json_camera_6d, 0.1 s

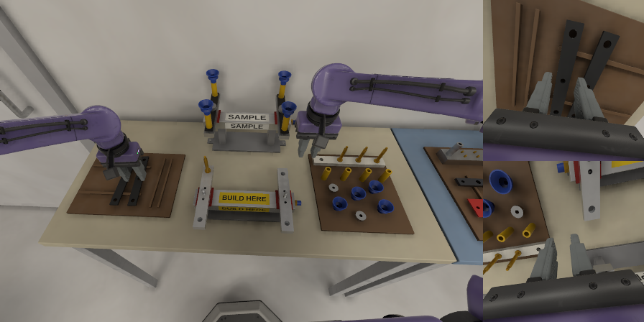R 180 -27 619, -1 61 80, -100 -3 2, 24. L -319 42 675, 0 61 79, -100 4 -3, 37. Base. Camera 1464, 0 -61 -79
{"right": {"position": [0.180, -0.027, 0.619], "rotation": [-0.035, 0.796, -0.605, -0.999, -0.032, 0.016], "gripper": 0.024}, "left": {"position": [-0.319, 0.042, 0.675], "rotation": [0.046, 0.791, -0.610, -0.999, 0.035, -0.029], "gripper": 0.037}, "base": [0.000, 0.000, 0.000]}

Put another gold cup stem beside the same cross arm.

{"right": {"position": [0.253, -0.038, 0.647], "rotation": [-0.036, 0.794, -0.606, -0.999, -0.029, 0.022], "gripper": 0.024}, "left": {"position": [-0.319, 0.042, 0.675], "rotation": [0.046, 0.791, -0.610, -0.999, 0.035, -0.030], "gripper": 0.037}, "base": [0.000, 0.000, 0.000]}
